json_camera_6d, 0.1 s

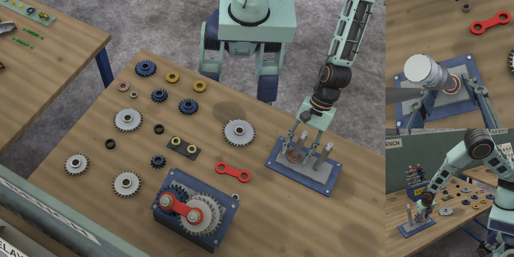R 331 78 1226, -24 81 54, -86 -43 27, 56. Base. Camera 1131, 0 -52 -85
{"arm": {"position": [0.331, 0.078, 1.226], "rotation": [-0.452, 0.403, -0.796, -0.860, -0.435, 0.269], "gripper": 0.056}, "base": [0.000, 0.000, 0.000]}

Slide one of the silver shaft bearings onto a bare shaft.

{"arm": {"position": [0.330, 0.063, 1.204], "rotation": [-0.453, 0.403, -0.795, -0.860, -0.433, 0.271], "gripper": 0.059}, "base": [0.000, 0.000, 0.000]}
